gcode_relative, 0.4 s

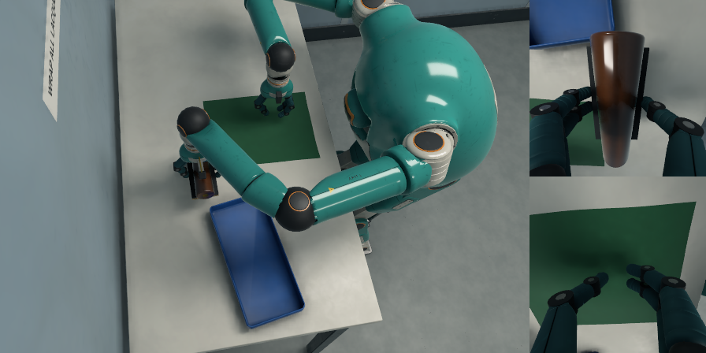R 359 -98 46, 1 -1 -100, -100 2 -1, 24, tips 0 -22 146, 12 20 147, -12 20 147. L 588 93 75, 0 0 -100, 100 1 0, 65, tips 0 40 145, 12 -42 147, -12 -41 147. Base. Camera 565 691 1197, -11 -45 -89, -99 15 5

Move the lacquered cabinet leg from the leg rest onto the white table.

T1 G91 G1 X0.0 Y0.0 Z0.0 A0.0 B0.0 C0.0 S24.6
T2 G91 G1 X58.7 Y46.9 Z-1.0 A-0.1 B0.3 C0.5 S49.7
